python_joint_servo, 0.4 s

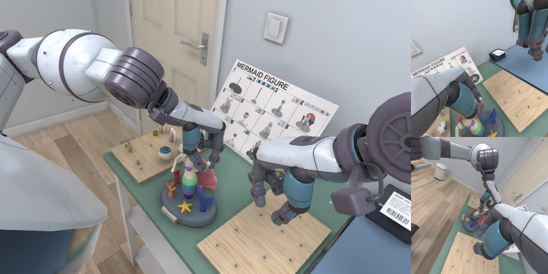R joints 148 56 -86 128 117 -63 -5, 517 -59 273, 0 0 -100, 19 98 0, 7, tips 21 39 153, 24 78 155, 9 54 93. L joints 135 67 -79 143 73 -73 71, 556 134 203, 3 -19 -98, -98 21 -7, 0, tips 22 -47 153, 24 -70 155, 9 -56 78. Torso joints 286. Camera 239 -167 609, 57 56 -60, 74 -67 8
right.servo_j([2.589, 0.973, -1.504, 2.241, 2.038, -1.091, -0.083])
right.gripper.move(0.007)
right.move_thumb(0.021, 0.039, 0.153)
right.move_index(0.024, 0.078, 0.155)
right.move_middle(0.009, 0.054, 0.093)
left.servo_j([2.355, 1.168, -1.386, 2.492, 1.281, -1.280, 1.242])
left.gripper.move(0.000)
left.move_thumb(0.022, -0.047, 0.153)
left.move_index(0.024, -0.070, 0.155)
left.move_middle(0.009, -0.056, 0.078)
torso.move(0.286)

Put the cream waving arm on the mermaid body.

right.gripper.move(0.006)
right.move_thumb(0.022, 0.039, 0.153)
right.move_middle(0.009, 0.054, 0.092)
left.servo_j([2.342, 1.170, -1.391, 2.498, 1.263, -1.274, 1.246])
left.move_thumb(0.024, -0.057, 0.150)
left.move_index(0.025, -0.062, 0.152)
